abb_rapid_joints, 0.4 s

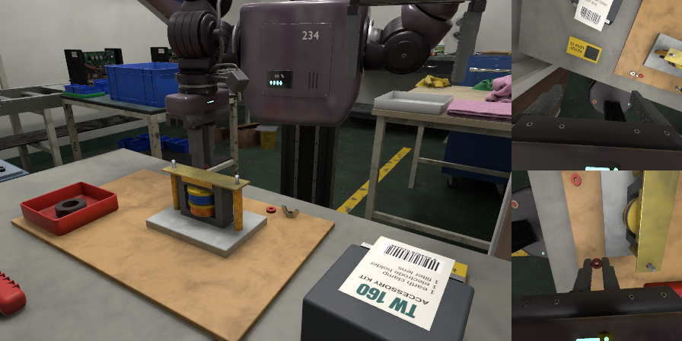R joints 131 28 -118 117 -68 29 98, 411 -95 85, 0 0 -100, 97 -22 0, 16. L joints 160 28 -138 100 -78 55 142, 451 210 251, 0 0 -100, 0 -100 0, 110. Torso joints 573. Base. Camera 916 186 288, -88 -32 -36, -34 94 -1
T_ROB_R: MoveAbsJ [131.0,27.9,-117.7,116.7,-67.9,28.8,98.5], vmax, fine, tool0;
T_ROB_R: g_MoveTo 15.6;
T_ROB_L: MoveAbsJ [159.6,27.9,-138.5,100.5,-77.7,55.1,141.9], vmax, fine, tool0;
T_ROB_L: g_MoveTo 110.0;
Set_torso [572.8];
Set_base [0.0,0.0,0.0];

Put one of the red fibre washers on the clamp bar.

T_ROB_R: MoveAbsJ [134.4,23.7,-120.8,101.5,-72.0,37.0,85.5], vmax, fine, tool0;
T_ROB_R: g_MoveTo 0.5;
T_ROB_L: MoveAbsJ [159.5,27.9,-138.4,100.6,-77.6,55.0,142.0], vmax, fine, tool0;
Set_base [0.1,0.0,0.0];
